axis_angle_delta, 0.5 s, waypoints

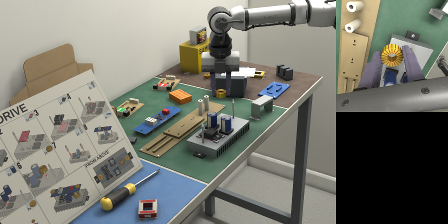R 725 112 111, 1 -1 -100, -59 -80 0, 32. Base. Camera -306 831 697, 79 -41 -46, -49 -87 -7

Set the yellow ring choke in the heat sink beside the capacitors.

position: -6.3 2.3 -1.8; rotation: -0.39 0.92 -0.08 0.7; gripper: 2.9
base: 0.0 0.0 0.0
